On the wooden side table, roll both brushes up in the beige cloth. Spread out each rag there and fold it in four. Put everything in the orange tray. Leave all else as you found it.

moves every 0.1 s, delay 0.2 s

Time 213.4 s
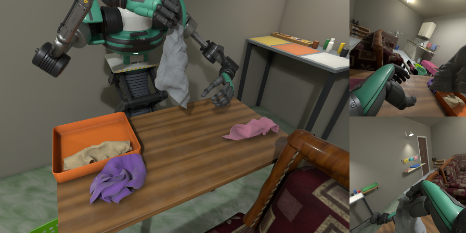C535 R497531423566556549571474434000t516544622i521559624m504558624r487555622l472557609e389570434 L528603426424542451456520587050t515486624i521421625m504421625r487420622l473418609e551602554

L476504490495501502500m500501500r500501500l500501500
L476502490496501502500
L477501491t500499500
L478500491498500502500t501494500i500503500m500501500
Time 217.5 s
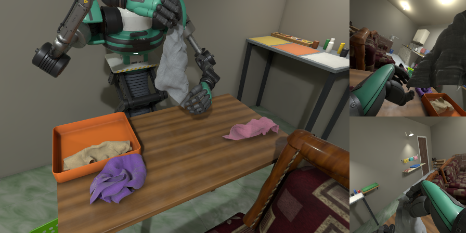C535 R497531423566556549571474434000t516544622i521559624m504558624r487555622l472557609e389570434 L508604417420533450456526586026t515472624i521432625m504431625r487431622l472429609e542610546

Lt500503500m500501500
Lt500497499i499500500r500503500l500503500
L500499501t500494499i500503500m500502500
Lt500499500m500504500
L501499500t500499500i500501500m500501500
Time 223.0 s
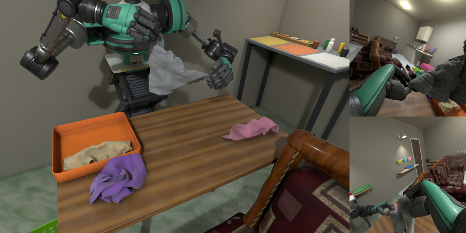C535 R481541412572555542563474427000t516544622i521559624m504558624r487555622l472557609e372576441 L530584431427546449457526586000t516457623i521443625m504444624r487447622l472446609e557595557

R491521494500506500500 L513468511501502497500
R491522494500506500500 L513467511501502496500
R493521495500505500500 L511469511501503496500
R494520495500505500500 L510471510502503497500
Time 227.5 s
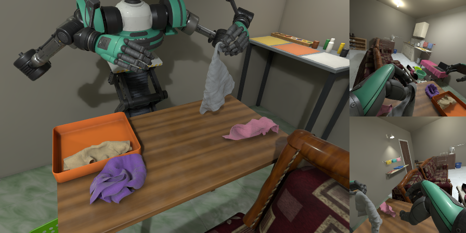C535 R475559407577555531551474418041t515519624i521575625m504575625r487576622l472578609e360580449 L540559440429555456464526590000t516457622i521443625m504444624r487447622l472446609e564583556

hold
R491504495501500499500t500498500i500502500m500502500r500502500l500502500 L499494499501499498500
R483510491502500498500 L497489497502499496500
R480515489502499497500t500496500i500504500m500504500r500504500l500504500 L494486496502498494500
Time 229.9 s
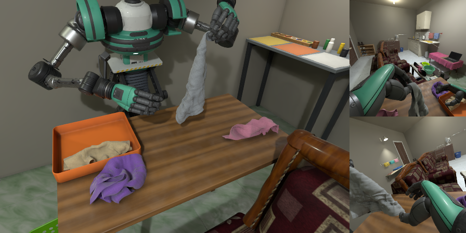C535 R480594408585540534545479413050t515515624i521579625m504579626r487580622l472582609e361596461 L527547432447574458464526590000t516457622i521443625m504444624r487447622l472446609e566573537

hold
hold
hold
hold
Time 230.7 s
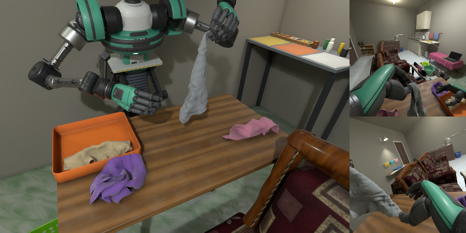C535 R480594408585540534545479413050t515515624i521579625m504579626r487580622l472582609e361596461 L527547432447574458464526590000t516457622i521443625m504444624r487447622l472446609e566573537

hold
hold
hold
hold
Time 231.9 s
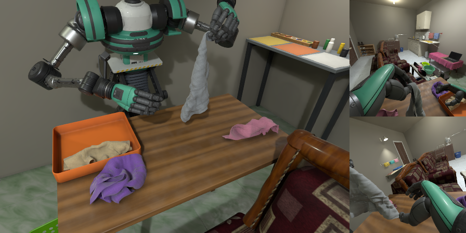C535 R480594408585540534545479413050t515515624i521579625m504579626r487580622l472582609e361596461 L527547432447574458464526590000t516457622i521443625m504444624r487447622l472446609e566573537

hold
hold
hold
hold
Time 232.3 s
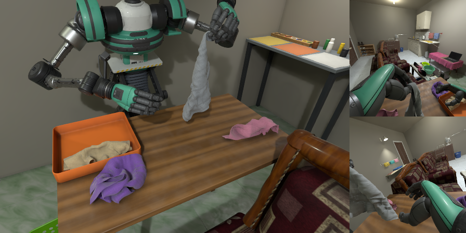C535 R480594408585540534545479413050t515515624i521579625m504579626r487580622l472582609e361596461 L527547432447574458464526590000t516457622i521443625m504444624r487447622l472446609e566573537

hold
hold
hold
hold
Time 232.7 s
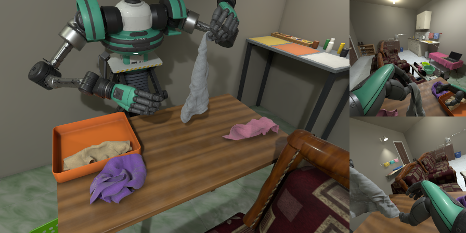C535 R480594408585540534545479413050t515515624i521579625m504579626r487580622l472582609e361596461 L527547432447574458464526590000t516457622i521443625m504444624r487447622l472446609e566573537

hold
hold
hold
hold
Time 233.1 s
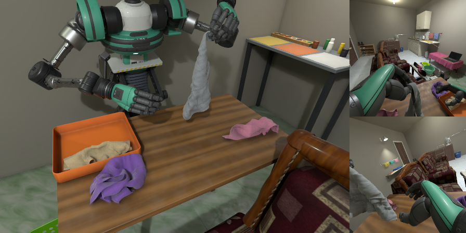C535 R480594408585540534545479413050t515515624i521579625m504579626r487580622l472582609e361596461 L527547432447574458464526590000t516457622i521443625m504444624r487447622l472446609e566573537

hold
hold
hold
hold
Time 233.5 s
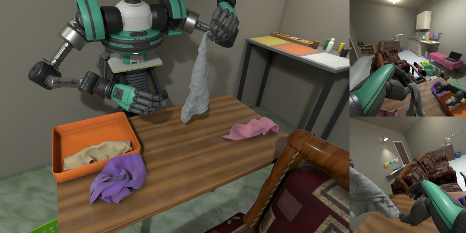C535 R480594408585540534545479413050t515515624i521579625m504579626r487580622l472582609e361596461 L527547432447574458464526590000t516457622i521443625m504444624r487447622l472446609e566573537

hold
hold
hold
hold
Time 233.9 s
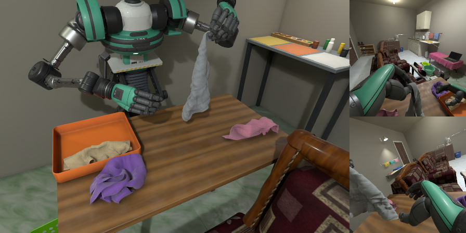C535 R480594408585540534545479413050t515515624i521579625m504579626r487580622l472582609e361596461 L527547432447574458464526590000t516457622i521443625m504444624r487447622l472446609e566573537

hold
hold
hold
hold
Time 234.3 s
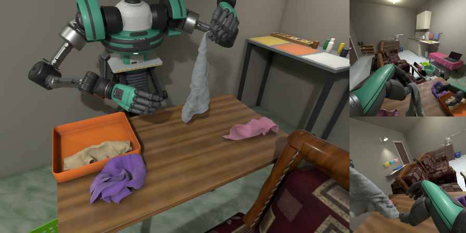C535 R480594408585540534545479413050t515515624i521579625m504579626r487580622l472582609e361596461 L527547432447574458464526590000t516457622i521443625m504444624r487447622l472446609e566573537

hold
hold
hold
hold
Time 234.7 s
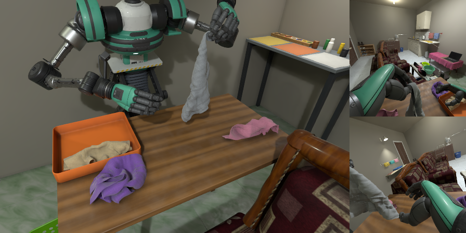C535 R480594408585540534545479413050t515515624i521579625m504579626r487580622l472582609e361596461 L527547432447574458464526590000t516457622i521443625m504444624r487447622l472446609e566573537

hold
hold
hold
hold
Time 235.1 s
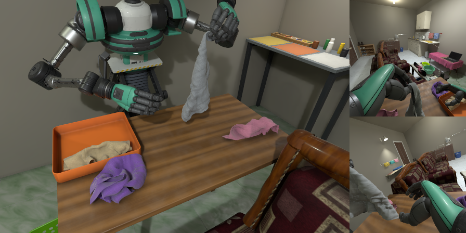C535 R480594408585540534545479413050t515515624i521579625m504579626r487580622l472582609e361596461 L527547432447574458464526590000t516457622i521443625m504444624r487447622l472446609e566573537

hold
hold
R500499502501503500500 L499500499500497500500
R500499504501505499500i500499500m500499500r500499500l501499500 L498500498500494500500
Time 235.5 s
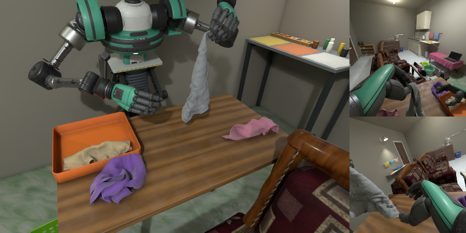C535 R480594408585540534545479413050t515515624i521579625m504579626r487580622l472582609e361596461 L527547432447574458464526590000t516457622i521443625m504444624r487447622l472446609e566573537

R500498506502506499500 L497500497500492499500
R500497507502507499500t500501500e492496503 L497499496500491499500
R500497508502507500500 L497499495500490500500e500495494
R500497509502508499500m500499500r500499500 L497499494500489500500
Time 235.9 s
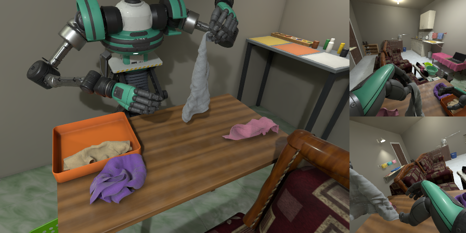C535 R481593409588539529538481410049t515514624i521579625m504579626r487579622l473581609e358595462 L527547431451574454457526586000t516457622i521443625m504444624r487447622l472446609e565573535

R500496509502509499500e504517515 L497499494500488500500
R501495509502510499500i500499500l500499500 L495499494500487500500
R500495509502510499500t500501500 L495500493500487500500
R500496509502511499500 L496500493500486499500
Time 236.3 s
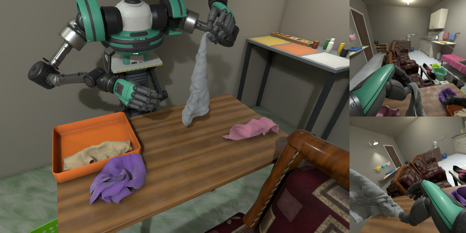C535 R481592412591537519527483405048t515515624i521578625m504578626r487578622l473581609e359601467 L526547428459574447444526579000t516457622i521443625m504444624r487447622l472446609e565571532

R500496510502511498500 L495500493500486499500
R501495510502511498500r500499500l500499500 L495499493500486500500
R500495510502510498500t500501500i500499500m500499500 L495499493500487500500
R500495509502510499500t499500500r500499500 L496499493500487500500
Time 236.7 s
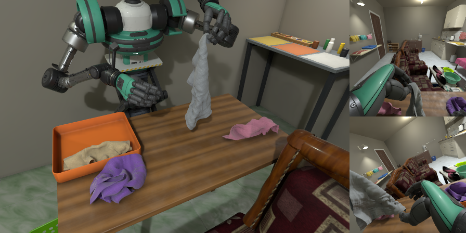C535 R481590415593535508514485402047t515516624i521578625m504578626r487578622l473580609e364609475 L524547425469574440431526568000t516457622i521443625m504444624r487447622l472446609e563570526

R501496509502510499500t500505500i500497500m500498500 L496500493500487499500
R501496509502510498500t500501500i500499500m500499500r500499500l500499500 L496499493500487499500
R501497509502509498500 L496500494500488500500
R501497508501508498500t500499500 L496499494500489500500
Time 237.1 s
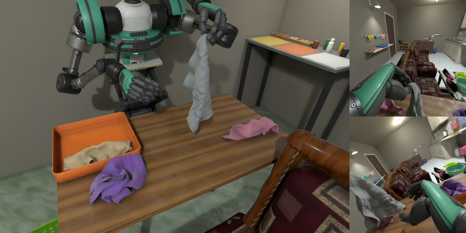C535 R481588419594533494498488401043t515518624i521576626m504576625r487577622l473579609e375619487 L523547422482574435419526552000t515457622i521443625m504444624r487447622l472446609e558568516

R501497508501508499500 L496500495500490500500
R500497507501507499500i500499500m500499500r500499500 L497499495500491500500
R500497506501506499500t500501500 L497500496500492500500
R500498504501505499500 L497499497500494500500
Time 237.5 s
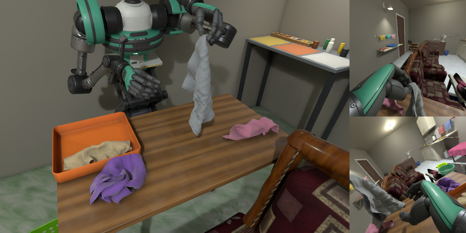C535 R481587421594532485487490401043t515518624i521576626m504576625r487577622l473578609e381622493 L522547420491574433413526541000t515457622i521443625m504444624r487447622l472446609e555567511

L499500498
R500499501 L500500499500499500500
hold
hold
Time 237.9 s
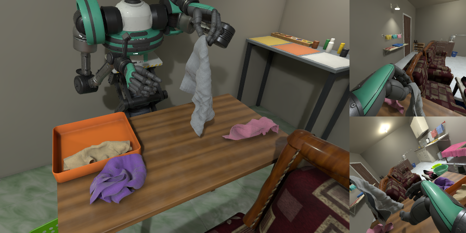C535 R481586423593531479480492402042t515518624i521575626m504575625r487576622l473578609e385624498 L521547418497574433409526533000t515457622i521443625m504444624r487447622l472446609e552565508

hold
hold
hold
hold
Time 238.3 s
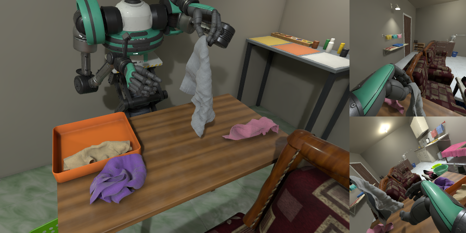C535 R481586423593531479480492402042t515518624i521575626m504575625r487576622l473578609e385624498 L521547418497574433409526533000t515457622i521443625m504444624r487447622l472446609e552565508

hold
hold
hold
hold
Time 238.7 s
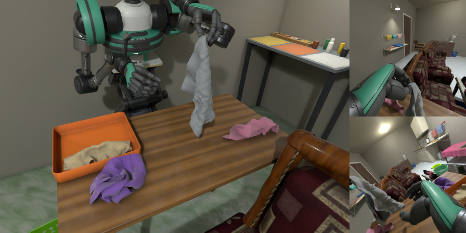C535 R481586423593531479480492402042t515518624i521575626m504575625r487576622l473578609e385624498 L521547418497574433409526533000t515457622i521443625m504444624r487447622l472446609e552565508

hold
hold
hold
hold
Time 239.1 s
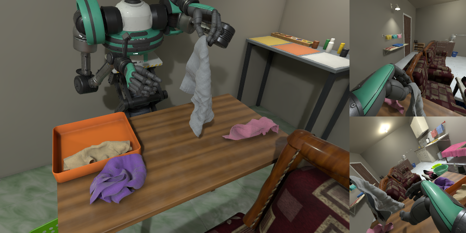C535 R481586423593531479480492402042t515518624i521575626m504575625r487576622l473578609e385624498 L521547418497574433409526533000t515457622i521443625m504444624r487447622l472446609e552565508

hold
hold
hold
hold
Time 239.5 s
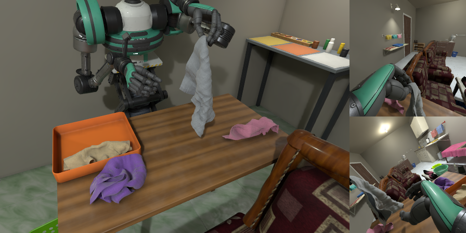C535 R481586423593531479480492402042t515518624i521575626m504575625r487576622l473578609e385624498 L521547418497574433409526533000t515457622i521443625m504444624r487447622l472446609e552565508

hold
hold
hold
hold
hold
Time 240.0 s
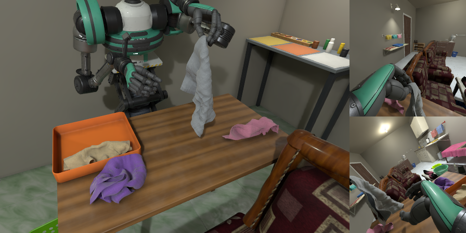C535 R481586423593531479480492402042t515518624i521575626m504575625r487576622l473578609e385624498 L521547418497574433409526533000t515457622i521443625m504444624r487447622l472446609e552565508

hold
hold
hold
R507502499499495499500
R515505498498490499500e489495479
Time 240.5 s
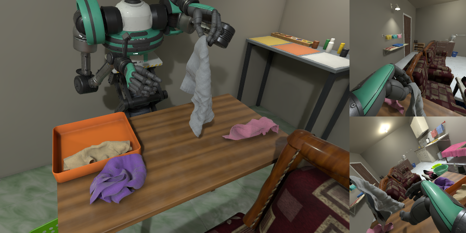C535 R481586423593531479480492402042t515518624i521575626m504575625r487576622l473578609e385624498 L521547418497574433409526533000t515457622i521443625m504444624r487447622l472446609e552565508

R521506496498486499500e486492470
R523507496498485499500
R523506497498485498500
R523506499499487498500r500499500l500498500
